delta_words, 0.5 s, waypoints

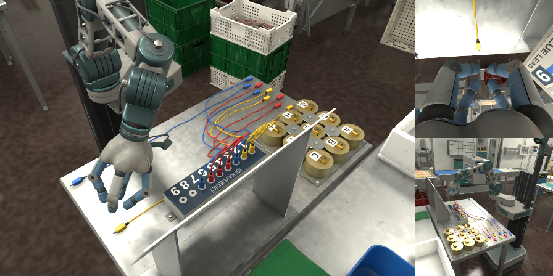R -205 591 400, -32 87 -39, -1 -41 -91, 30, tips 0 -25 158, 25 0 157, 0 25 158, -24 0 157. Base. Camera 717, 0 71 71, 100 1 0

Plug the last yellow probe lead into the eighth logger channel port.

R left 18 down 63 near 9 tipnear 2 ccw 5 tipleft 9 open 1i500500500m500501500r500500500 B500500500
